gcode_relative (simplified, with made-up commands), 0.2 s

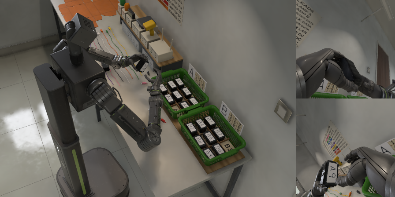R 466 -46 1059, 0 100 0, 96 0 29, 54, tips 13 8 105, 18 74 106, 3 76 105, -11 77 102, -23 78 90. L 458 40 1070, 0 -100 1, -71 0 -70, 74, tips 12 3 105, 18 -83 105, 3 -83 105, -10 -82 102, -23 -79 90. Base. Camera -399 -1187 2370, 41 55 -73, 81 -59 1

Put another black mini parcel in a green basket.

T1 G91 G1 X-1.4 Y3.4 Z1.7 A-0.1 B10.7 C-0.2 S62.0
T1 M100 (thumb) 0.1 -1.6 0.1
T2 G91 G1 X-1.4 Y-10.4 Z-2.4 A0.1 B-11.5 C-0.1 S58.6
